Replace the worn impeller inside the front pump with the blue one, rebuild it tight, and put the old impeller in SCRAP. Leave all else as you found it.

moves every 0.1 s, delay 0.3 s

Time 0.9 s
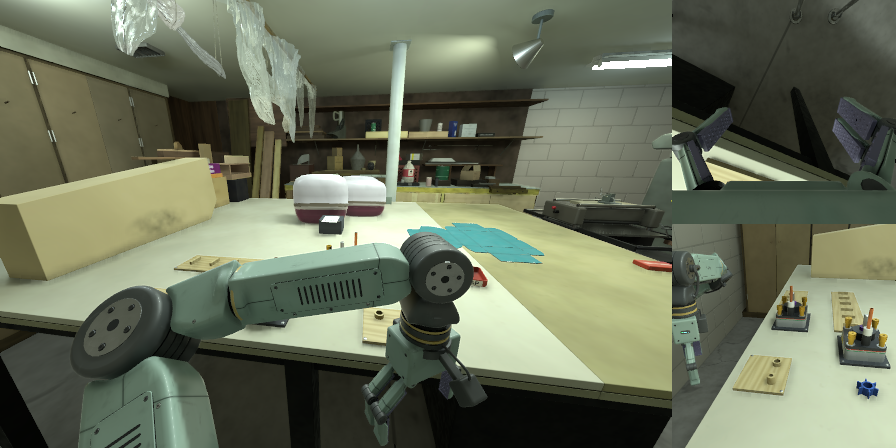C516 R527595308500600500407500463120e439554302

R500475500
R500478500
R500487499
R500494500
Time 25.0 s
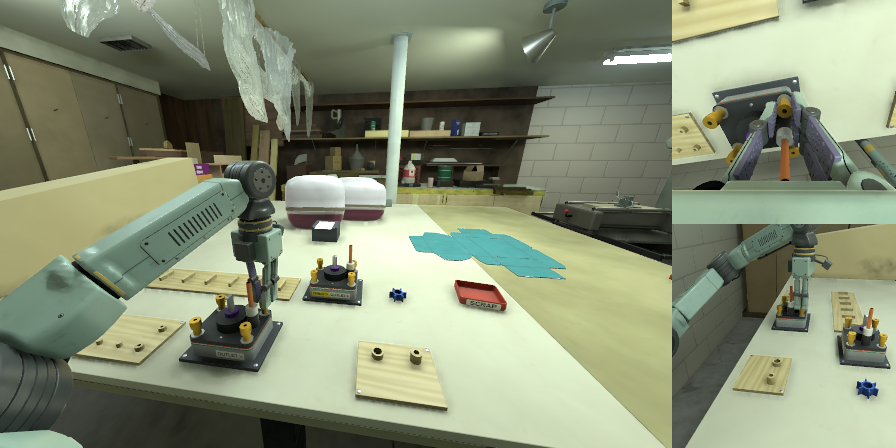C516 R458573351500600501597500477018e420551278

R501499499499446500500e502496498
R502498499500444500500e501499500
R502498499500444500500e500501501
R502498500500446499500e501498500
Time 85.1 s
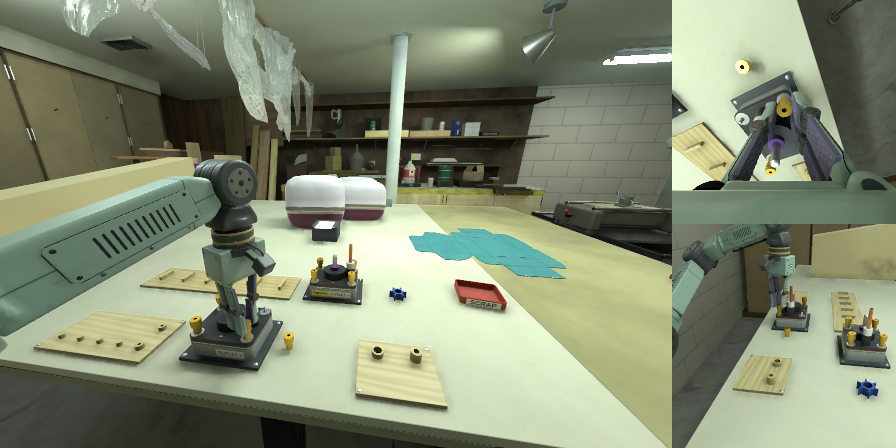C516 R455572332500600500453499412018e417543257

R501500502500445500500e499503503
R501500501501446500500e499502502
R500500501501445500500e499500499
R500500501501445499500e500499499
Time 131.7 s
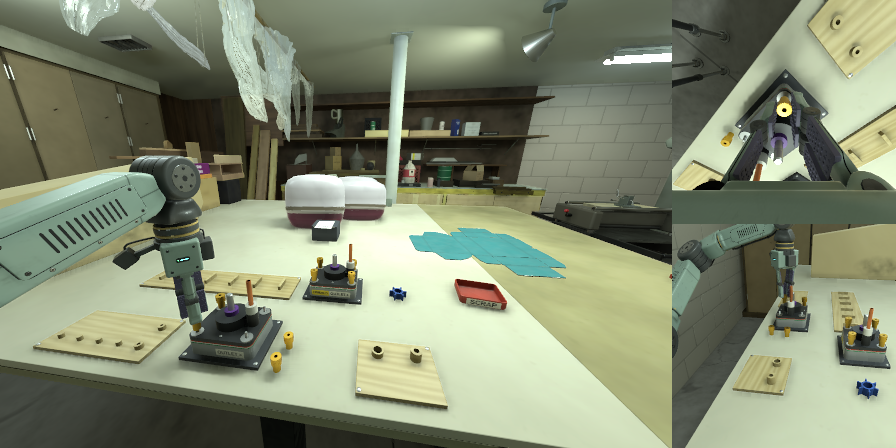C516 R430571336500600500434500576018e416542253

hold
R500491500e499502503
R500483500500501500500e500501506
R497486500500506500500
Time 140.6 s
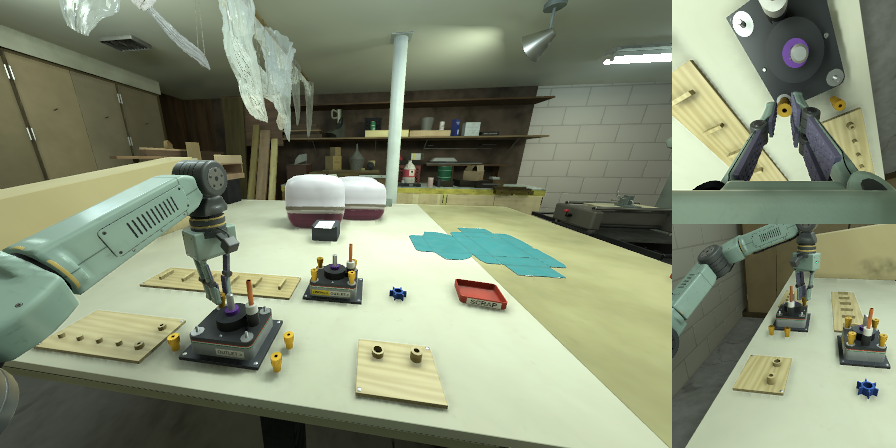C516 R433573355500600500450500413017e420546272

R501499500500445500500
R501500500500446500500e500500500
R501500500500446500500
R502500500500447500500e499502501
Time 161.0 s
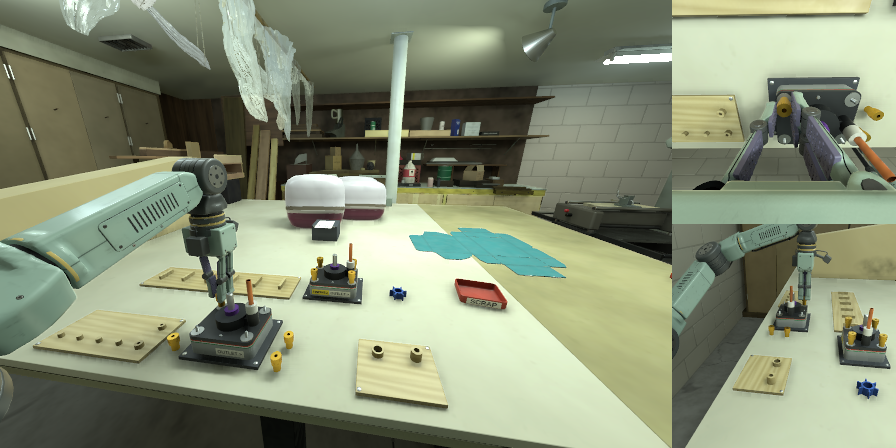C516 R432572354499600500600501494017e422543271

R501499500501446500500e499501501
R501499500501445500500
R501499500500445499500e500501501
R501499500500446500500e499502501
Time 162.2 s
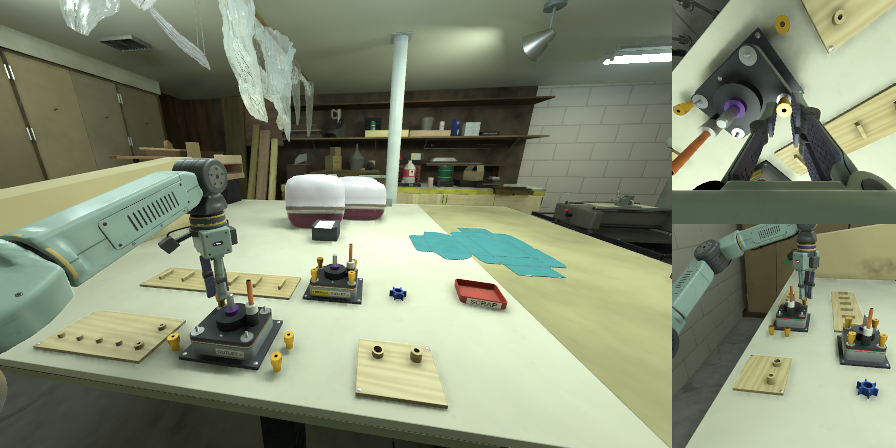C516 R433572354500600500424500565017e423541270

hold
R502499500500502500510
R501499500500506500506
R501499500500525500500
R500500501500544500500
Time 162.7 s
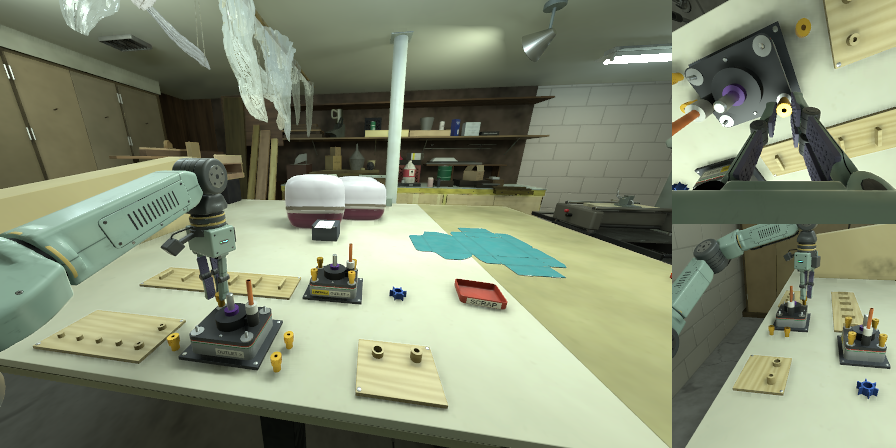C516 R433572354500600500413500550017e423541270

R499501500500552500500
R500501500500554500500
R500500500500555500500
R500500500500554500500
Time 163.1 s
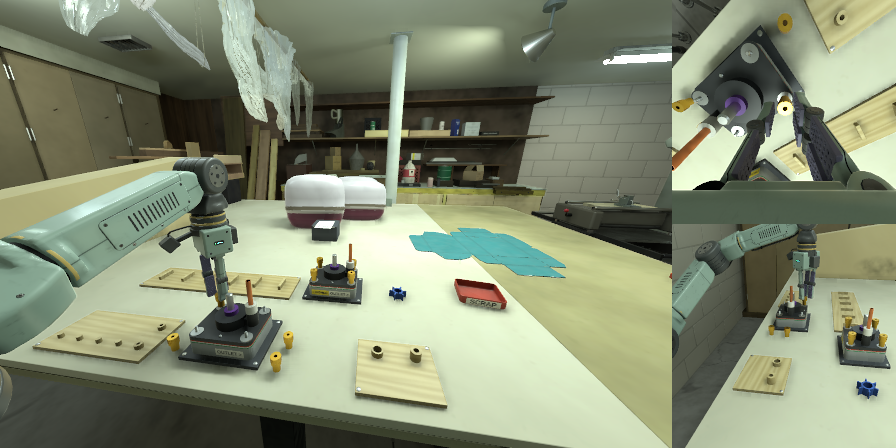C516 R433572355500600500436500577024e422543271

R500500500500554500500e495515508
R500500500500553500500
R500501500500553500500e498506502
R500500500500555500500e500500500
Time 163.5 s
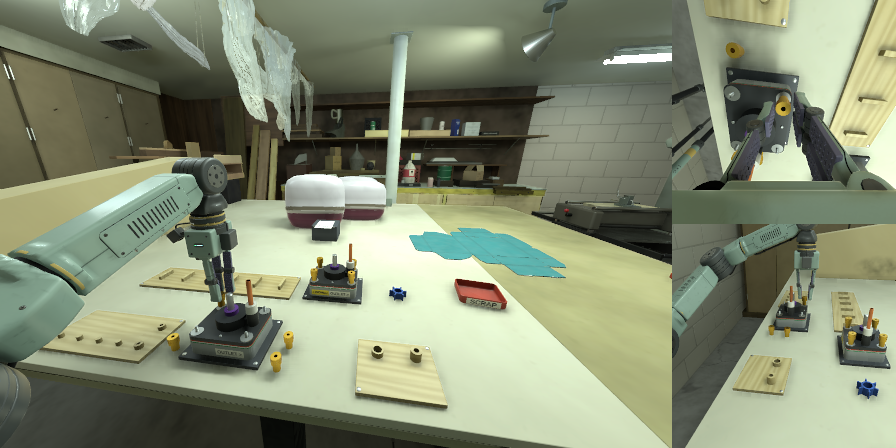C516 R433572355500600500513500599024e419548273

R500499500500553501500e501499500
R500500500500554501500e500500500
R500500500500553500500e500500500
R500500500500554500500e500500500
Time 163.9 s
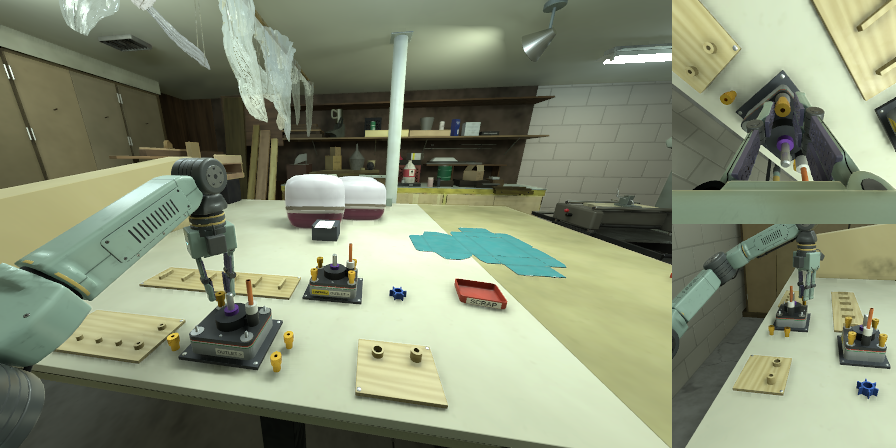C516 R433572355500600500581500559024e418552275

R500500500500555500500e500500500
R500500500500554500500e500500500
R500500500500554500500e500500500
R500500500500554500500e500500500
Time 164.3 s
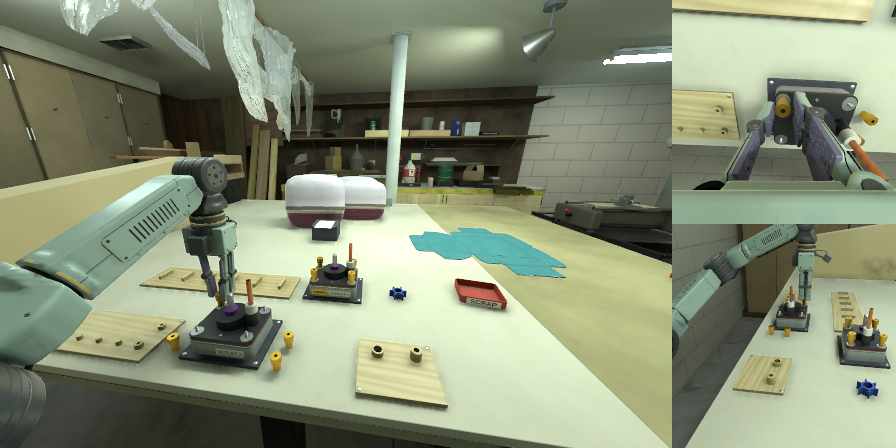C516 R433572355500600500598500480024e418552275

R500500500500554500500e500499500
R500500500500555500500e500500500
R500500500500553501500e500500500
R500500500500553501500e500500500
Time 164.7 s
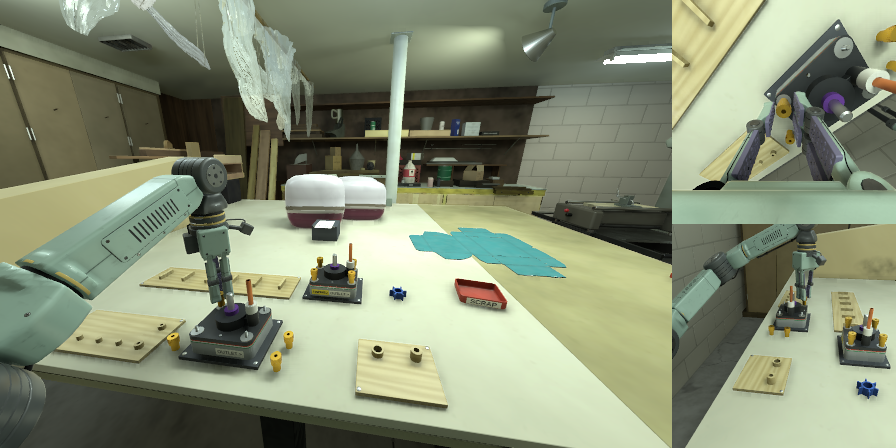C516 R433572355500600500553500415024e418552275

R500500500500554500500e500500500
R500500500500554500500e500500500
R500500500500555500500e500500500
R500500500500554500500e500500500
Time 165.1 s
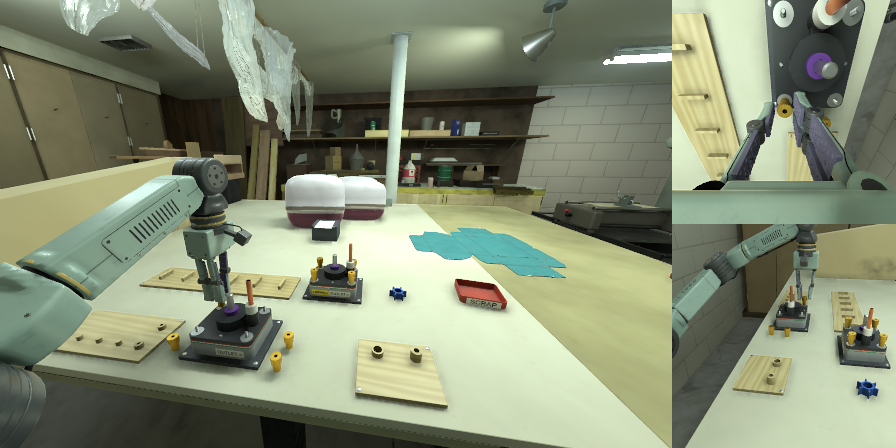C516 R433572355500600500473500404024e418552275

R500500500500554500500e500500499
R500500500500551500490e501499500
R500500500500534501500
R500500500500510501500
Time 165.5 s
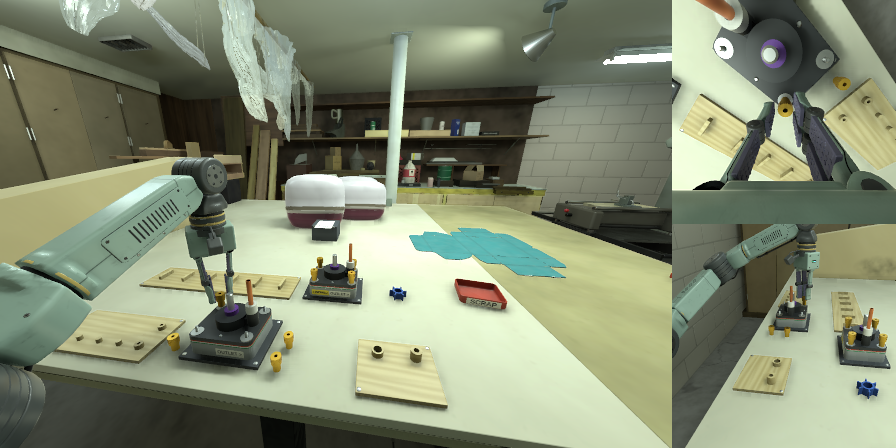C516 R433572355500600500411500454024e418552275

R501500500500481500500
R501500500500457499500
R501500500500447499494
R501499500500445500500
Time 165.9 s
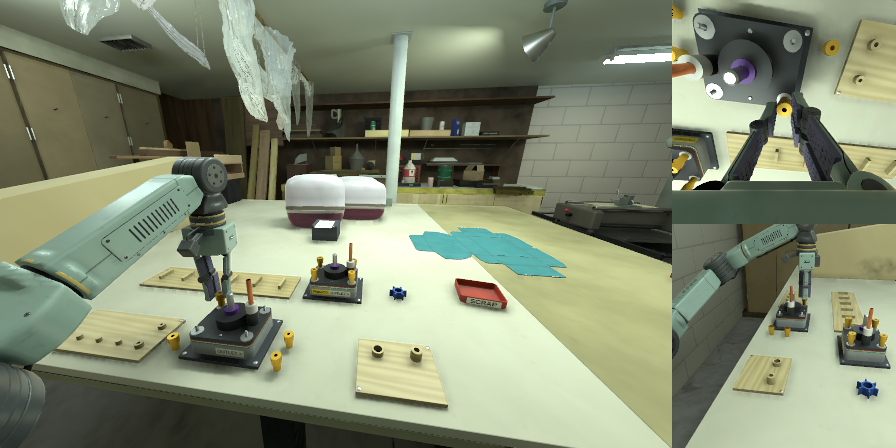C516 R433572355500600500400500501018e418551275

R501499500500446500500e506485494
R501499500500444500500
R501499500500444499500e504491497
R502499500500446499500e502497500
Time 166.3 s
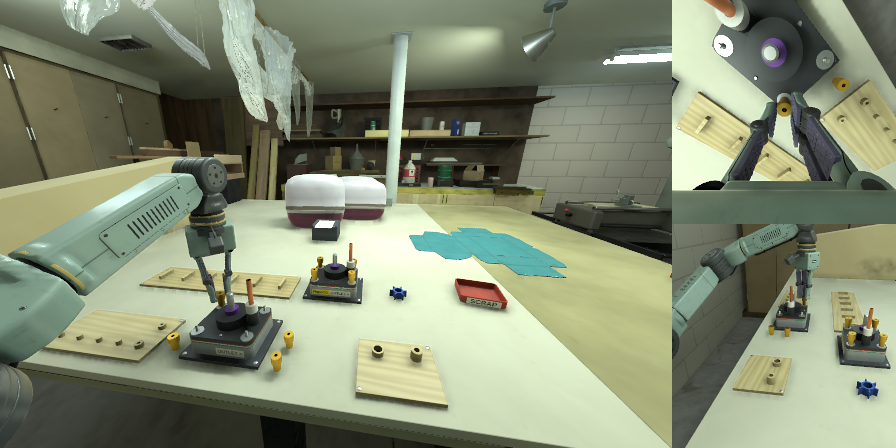C516 R433572355500600500424500435017e420548273

R502499500500446500500
R502499500500446500500e500499500
R502499500500445500500e499502501
R502499500501446499500e499502501
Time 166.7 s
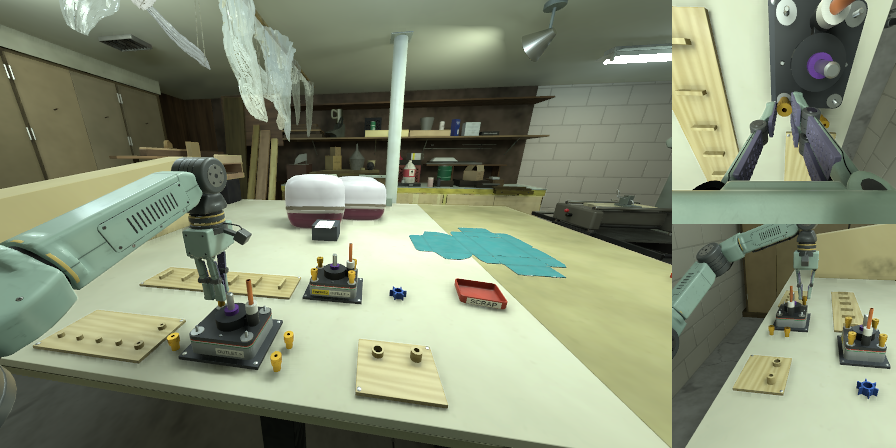C516 R432572355500600500497500400017e422544271

R502498501501444499500e500500500
R502498501500445500500e500501501
R502498501500445500500
R502498500501446500500e500500500
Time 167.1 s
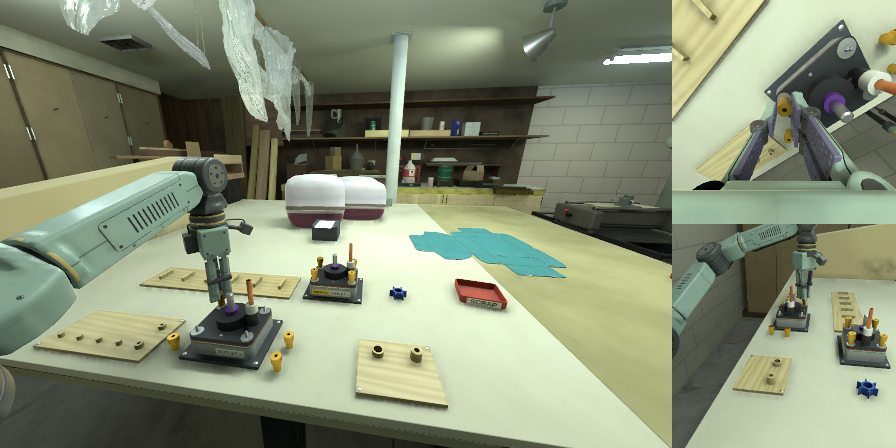C516 R432572355500600500572500430017e422543271

R502498500501445500500
R501498501501446499500e499501501
R502498501501446500500e500501501
R502498501501446500500e499502502
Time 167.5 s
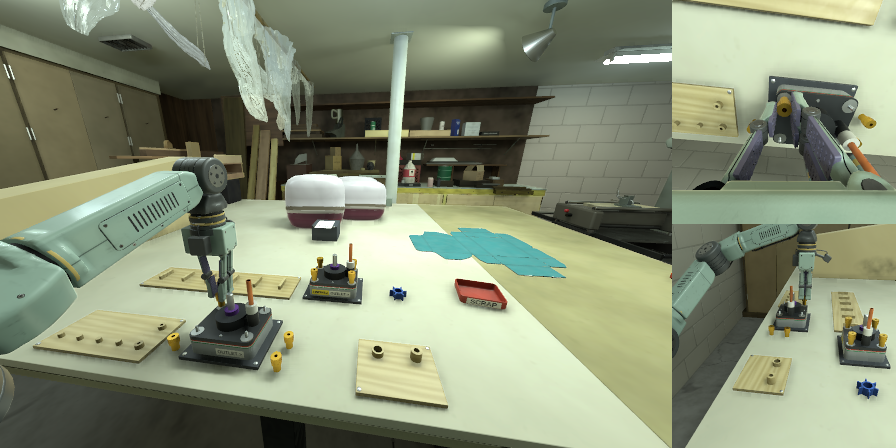C516 R432572354499600500600501506017e422543271

R501499500500444500500
R501499500500446499500e499502501
R501499500501446500500
R500500501500446500500e501500500
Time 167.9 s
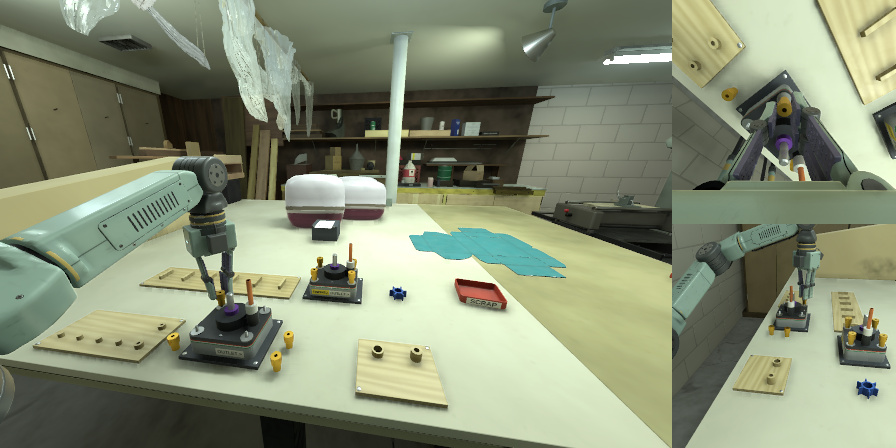C516 R433571354499600500563500578017e422543271

R500499500500445500500e500501501
R500500500500445500500
R500500500500445500500e501499499
R501499500500450500500
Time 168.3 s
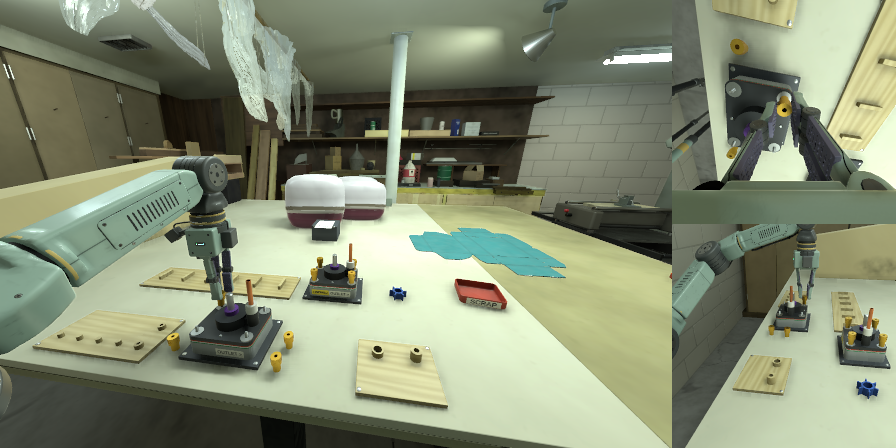C516 R433571354500600500486500599017e422543271

R500500500500469499500
R500499499500489500500
hold
hold
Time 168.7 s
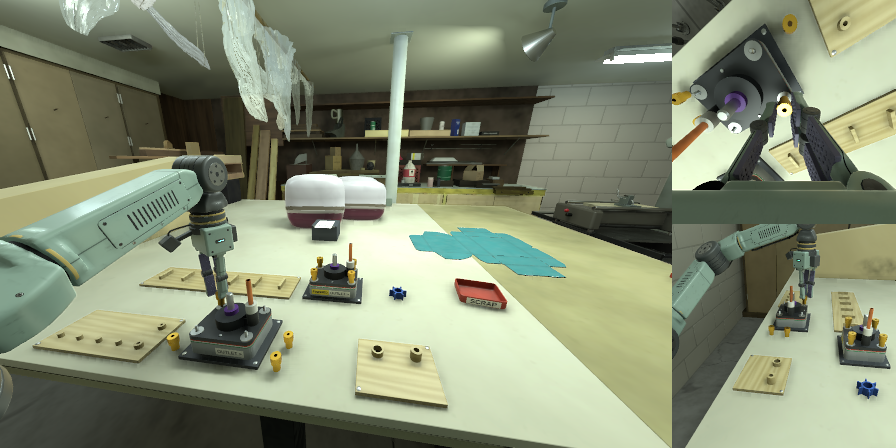C516 R433571355500600500419500558017e423542271

R500498500
R500497500
hold
hold
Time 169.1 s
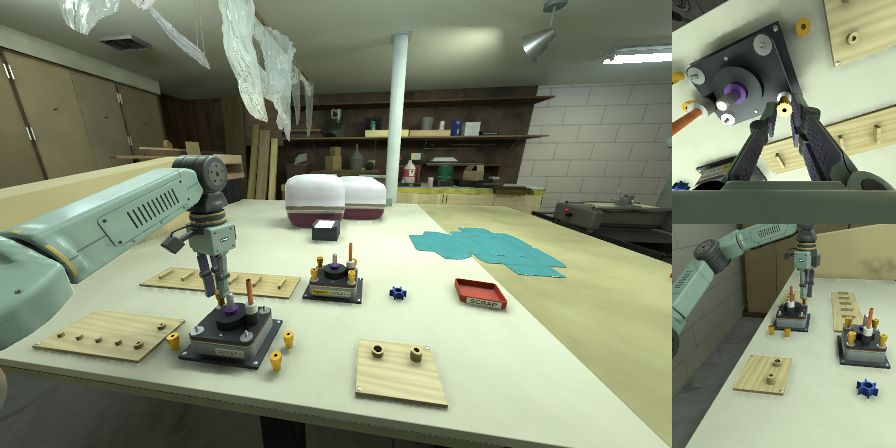C516 R433571355499600500413499550017e423541270

hold
R500491500e501500503
R500484500500501500500e503500506
R497486500500505500500
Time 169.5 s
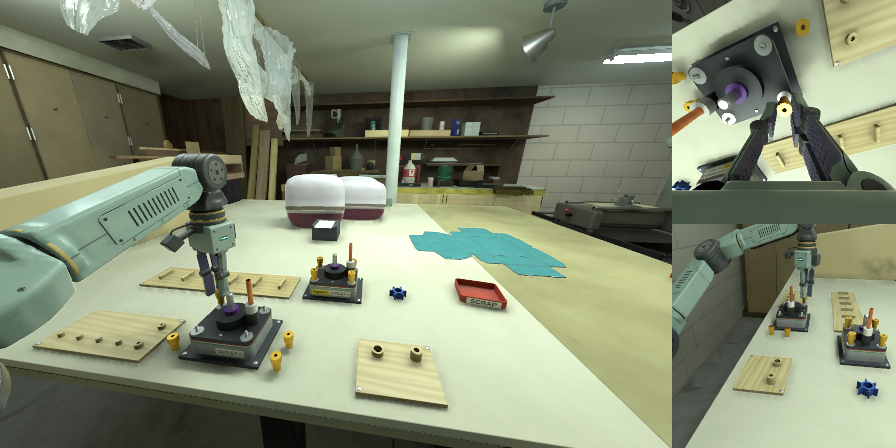C516 R433570355500600500413500550017e423541270

R494493501500512500500
R493498502500522500500
R492501502500532500500
R488503502500541500500
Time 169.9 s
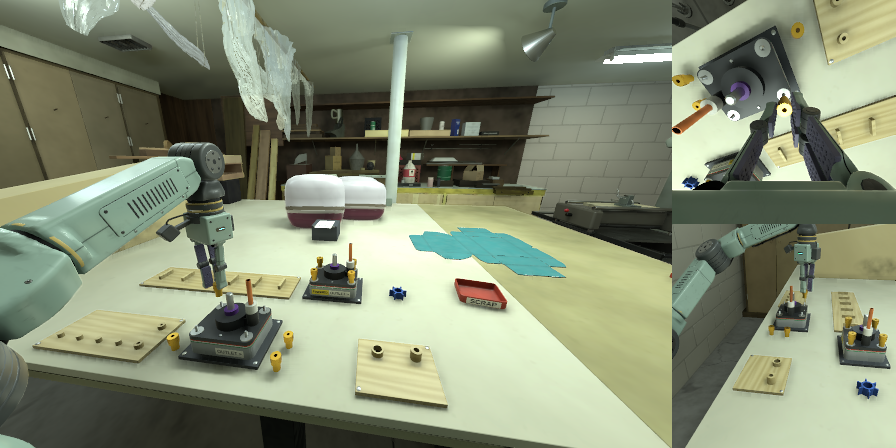C516 R432565355500600500416500555017e424540272

R485505503500547500500
R484505503500549500500
R485505503500547501500
R487505503500545501500e498505502
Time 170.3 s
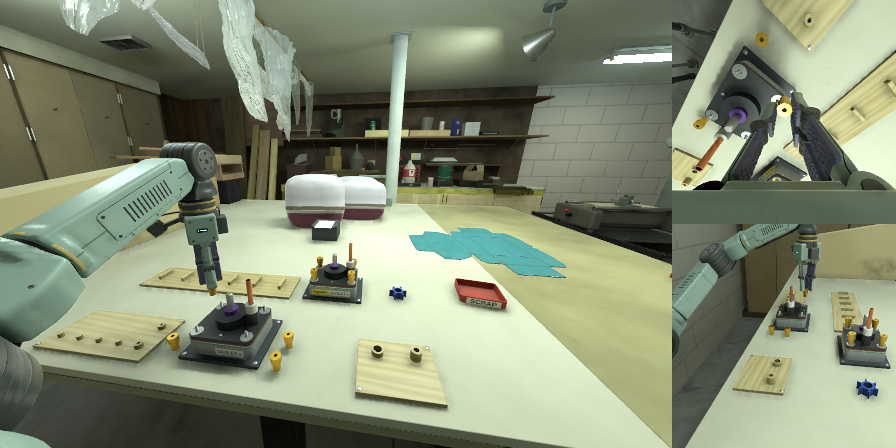C516 R427566356500600500456500590017e423544274

R489507502500540500500e497504500
R492512502500527500500
R493518501500516500500
R496524501500507500500
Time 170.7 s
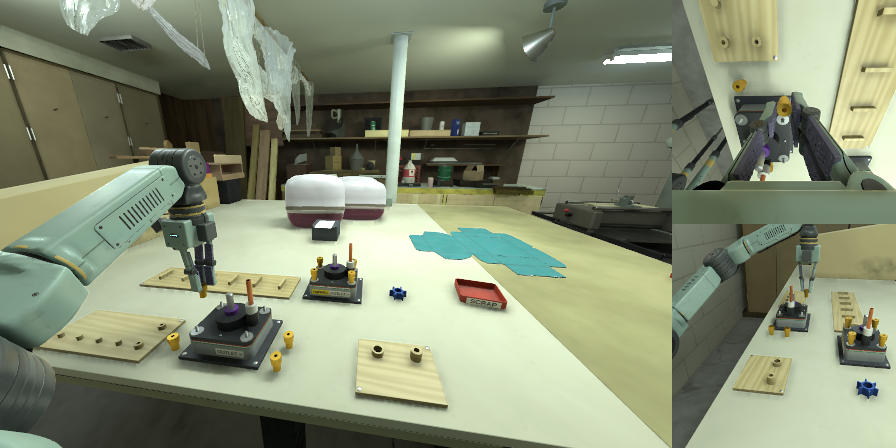C516 R421568357500600500523500597017e421548277

R498527500
R500524500
R500520500
R500511500
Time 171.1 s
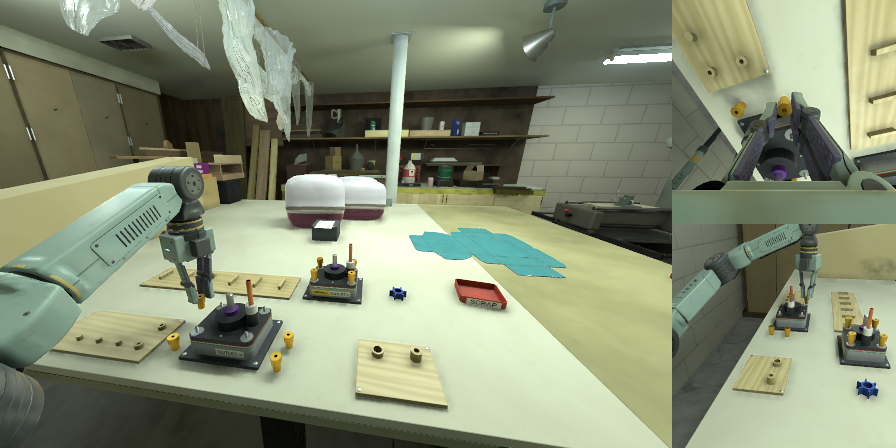C516 R419577357500600500543500590017e418552275

R500503500
hold
hold
R500501500
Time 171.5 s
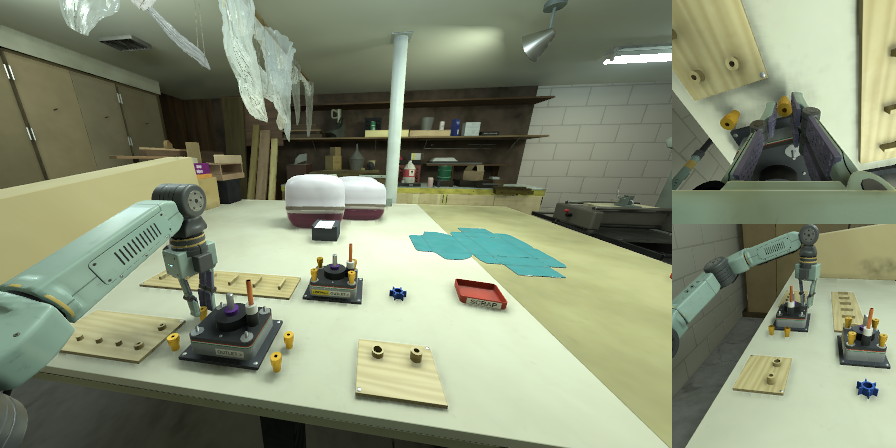C516 R419584357500600500543500590017e415556274

R500502500
R500503500
R500503500
R500503500
R500500500
hold
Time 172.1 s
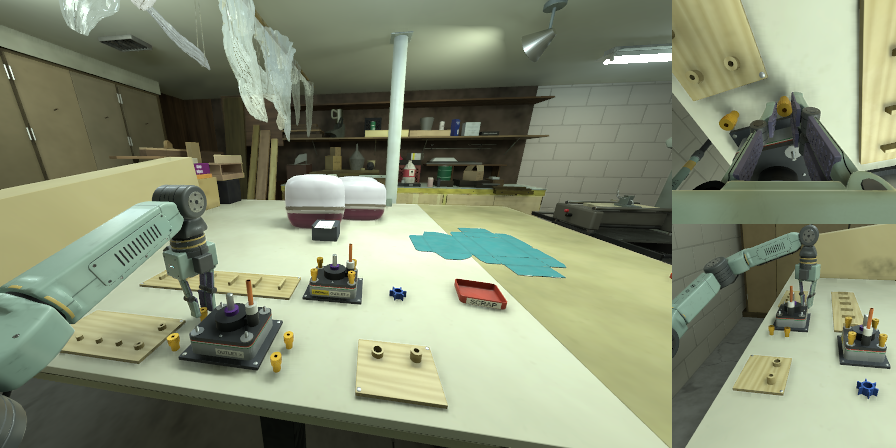C516 R419585357500600500543500590017e415557273

hold
hold
hold
hold
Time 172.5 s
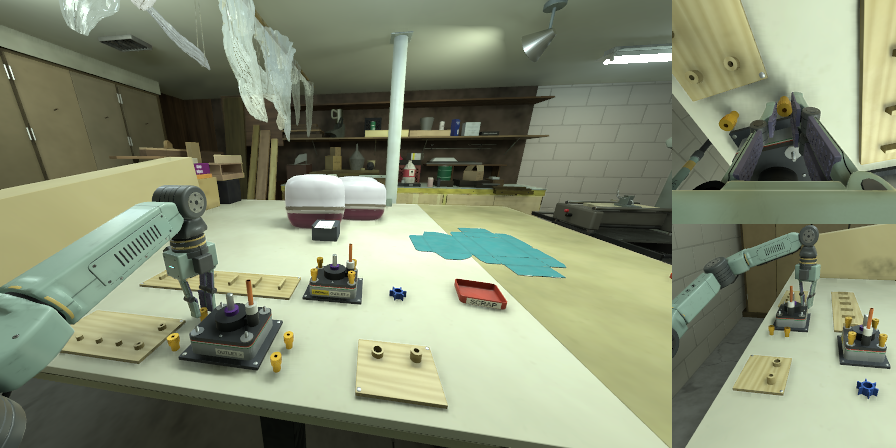C516 R419585357500600500543500590017e415557273

R500500500500500500510
R500500500500500500509
hold
hold
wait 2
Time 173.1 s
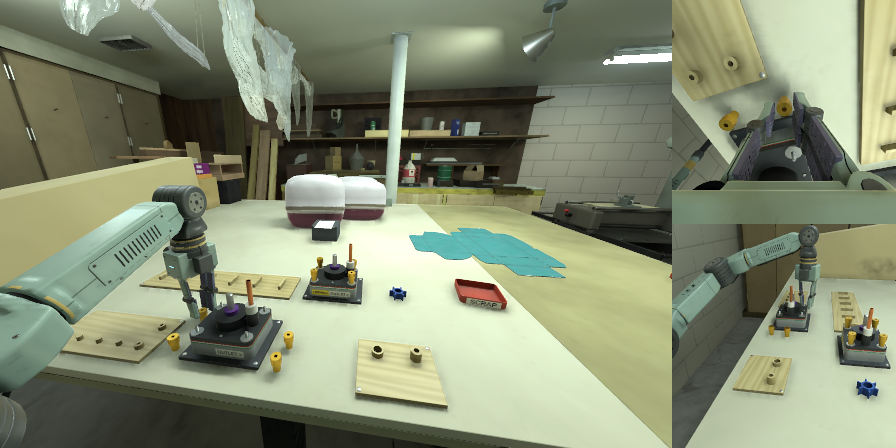C516 R419585357500600500543500590026e415557273

R500490500
R501479499500500500540
R508474493500496500540
R515475486500490500540
R525478478500484500540
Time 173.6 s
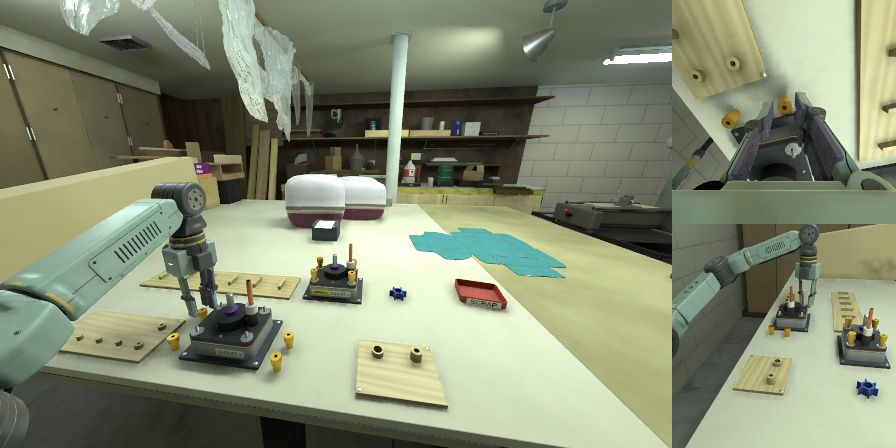C516 R419582357500600500543500590027e415556274

R534484473500481500534
R539494477500485500500
R541502483500491500500
R532508490499496499500
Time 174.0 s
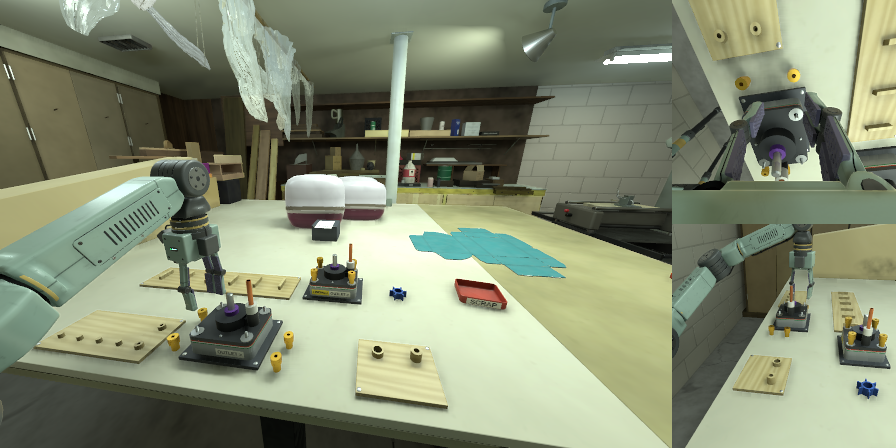C516 R427572350500600500526500596056e417549270

R521511496
R509513499
R503514500500500500476
R500509500
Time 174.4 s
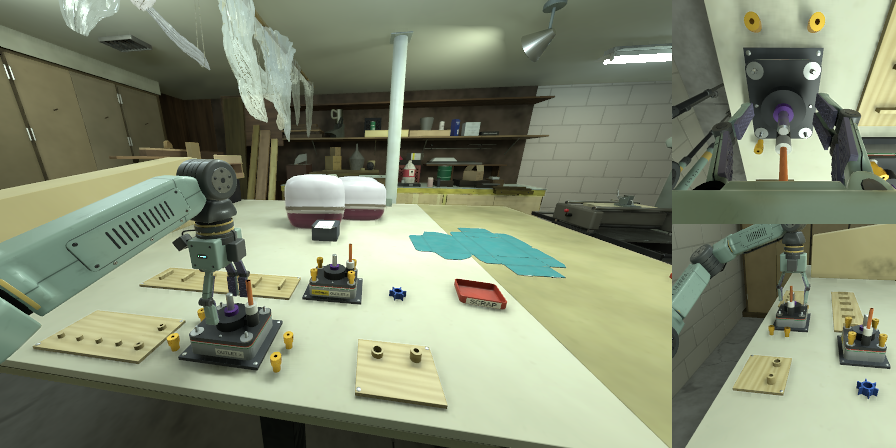C516 R442573344499600500514500599077e417546264

hold
hold
hold
hold
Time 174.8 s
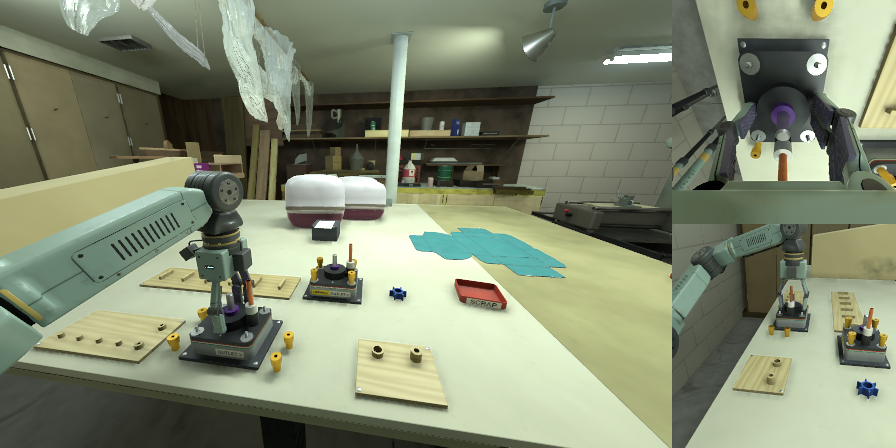C516 R444577343499600500514500599067e416547263

hold
hold
hold
hold
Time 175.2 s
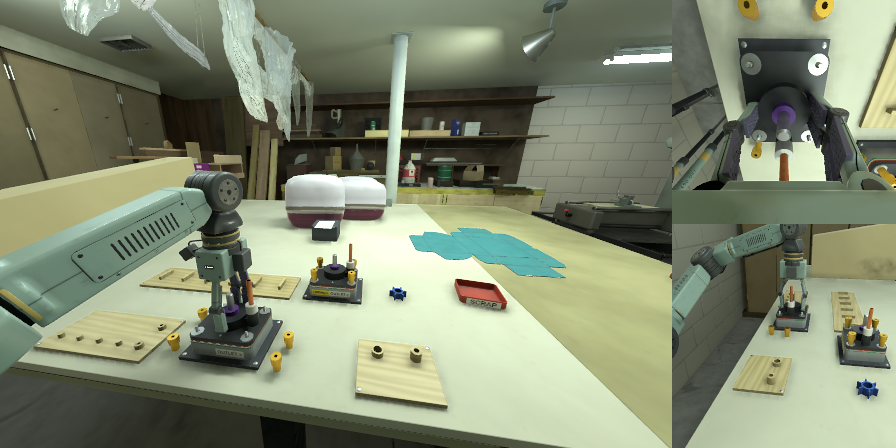C516 R444577343499600500514500599061e416547263

R500497501
R500494501
R500491501
R501489500
R501489500
R500489500
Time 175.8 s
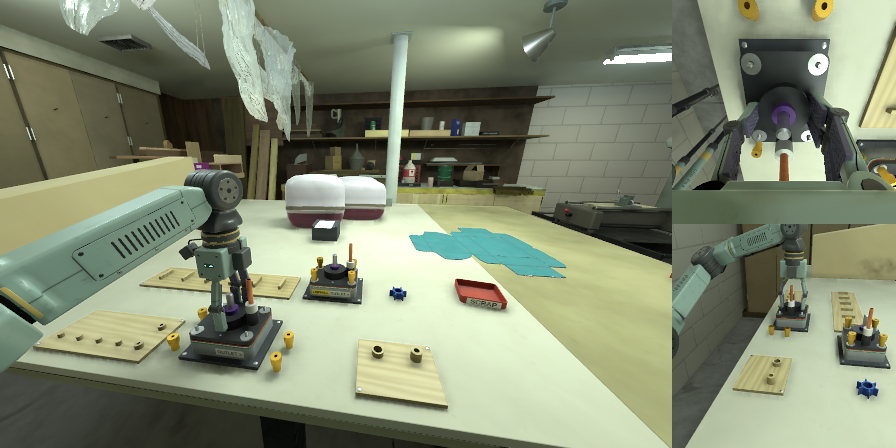C516 R444577343500600500515501599061e416547263

R500490500
R501490500
R501490500
R500487500
